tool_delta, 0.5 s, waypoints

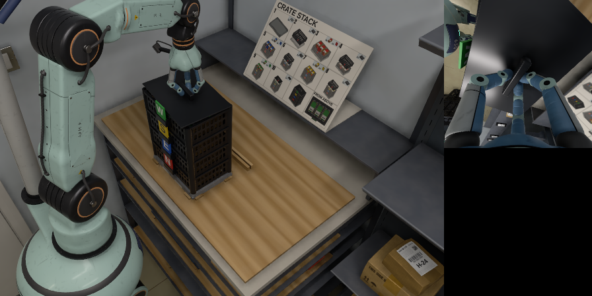R -105 741 970, 0 100 0, 83 0 56, 12, tips 0 -19 147, 6 7 146, -12 7 145. Base. Camera 1091, 0 71 70, 100 0 0

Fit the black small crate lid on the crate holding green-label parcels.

R499499483500500500488t500515493i487487490m509492495
